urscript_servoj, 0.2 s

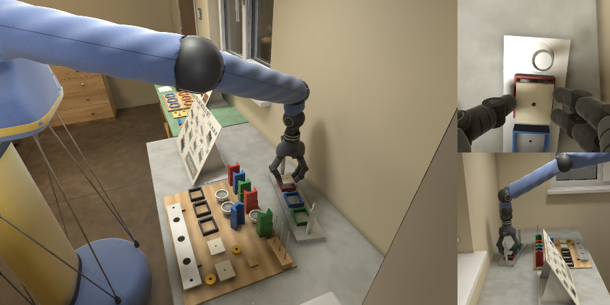R joints 78 26 -106 53 -67 3 132, 948 -314 809, 0 -1 -100, 97 -23 0, 44, tips 0 -34 177, 15 33 178, -15 33 178. Torso joints 847. Base. Camera 462 -1011 1471, 27 79 -54, 94 -34 -4
servoj([1.3663, 0.4615, -1.8439, 0.9324, -1.1728, 0.0543, 2.3104])
rq_move(181)
set_thumb([0.000, -0.034, 0.177])
set_index([0.015, 0.033, 0.178])
set_middle([-0.015, 0.033, 0.178])
set_torso([0.847])
set_base([0.000, 0.000, 0.0000])

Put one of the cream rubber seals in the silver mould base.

servoj([1.3647, 0.4645, -1.8419, 0.9341, -1.1679, 0.0547, 2.3089])
rq_move(206)
set_thumb([0.000, -0.029, 0.176])
set_index([0.015, 0.030, 0.177])
set_middle([-0.015, 0.030, 0.177])
set_base([0.000, 0.000, -0.0002])
